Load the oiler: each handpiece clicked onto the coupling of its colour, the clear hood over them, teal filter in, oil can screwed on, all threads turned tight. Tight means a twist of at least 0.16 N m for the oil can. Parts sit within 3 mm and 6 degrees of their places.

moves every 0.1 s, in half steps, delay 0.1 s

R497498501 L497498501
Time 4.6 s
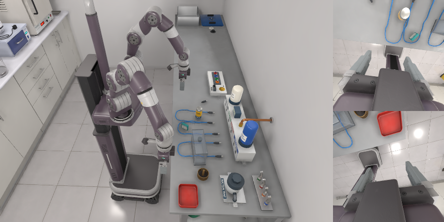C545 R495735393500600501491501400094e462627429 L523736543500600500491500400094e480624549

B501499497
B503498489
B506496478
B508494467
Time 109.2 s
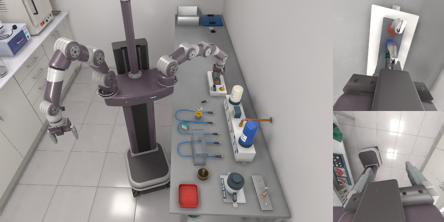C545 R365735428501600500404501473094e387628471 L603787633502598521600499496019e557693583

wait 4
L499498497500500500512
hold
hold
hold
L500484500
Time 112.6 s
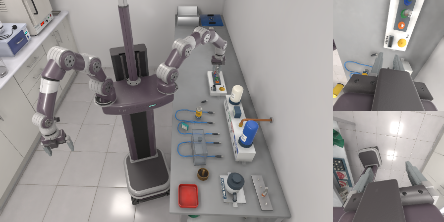C545 R365735403501600500404501473094e387628443 L591753594500600499600500495031e548658551

B565482498
B566481498
B565481498
B562482499
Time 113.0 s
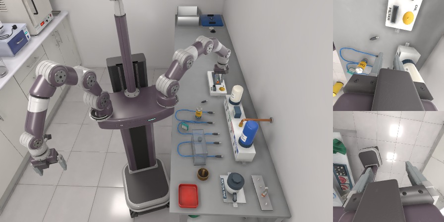C545 R364735379501600500404501473094e387628422 L591753569500600499600500495031e548659530

B556485499
B549487499
B540489499
B531491499
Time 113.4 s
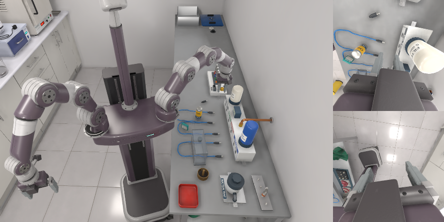C545 R364736353501600501404501474094e386628397 L591752543500600500600500494031e548659504

B520494499
B509497500
hold
hold
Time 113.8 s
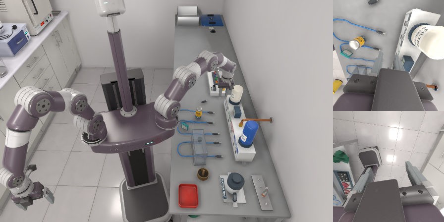C545 R363736344501600500403501474094e386628388 L591752533500600500600500494031e548659495

hold
hold
hold
hold
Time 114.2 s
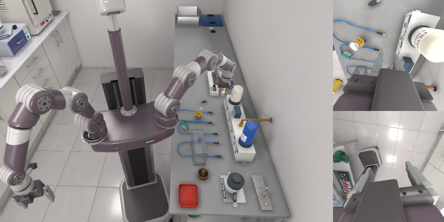C545 R363735345501600500403500474094e386628388 L591753534500600499600500494031e548659495

hold
hold
L494500479500504500500
L488502452502508501500
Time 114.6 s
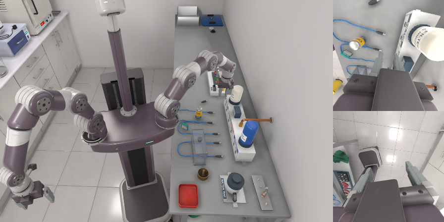C545 R363735345501600500403501474094e386628388 L591753534500600499600500494031e548659495

L484504419503514499500
L480506394503520499500
L477508377504526499500
L479508371504530499500
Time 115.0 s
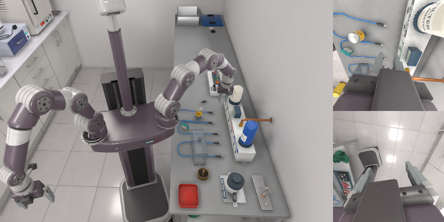C545 R363735345500600500403500474094e386628388 L589754519501600501599500485031e547651486

L482510370503534499500
L484510369503536499500
L487510367503538499500
L491510367503538499500
